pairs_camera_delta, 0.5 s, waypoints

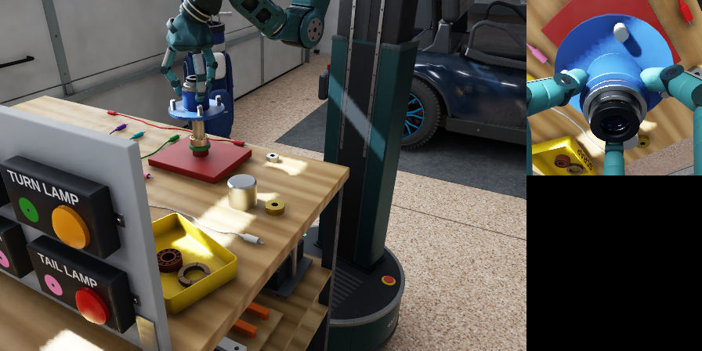R -151 -187 936, 0 87 49, 99 5 -10, 50, tips 0 -33 151, 29 17 152, -29 17 152. Base. Camera 1308, 0 -87 -49

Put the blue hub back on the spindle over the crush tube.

position x=+1 y=+37 z=+22 rotation rx=-0.1 ry=-0.1 rz=+0.1 grip=-15 thumb thumb_x=+0 thumb_y=+33 thumb_z=-17 index index_x=-41 index_y=-24 index_z=-28 middle middle_x=+41 middle_y=-24 middle_z=-28 | base forward=+0 left=+0 turn_left=+0.0
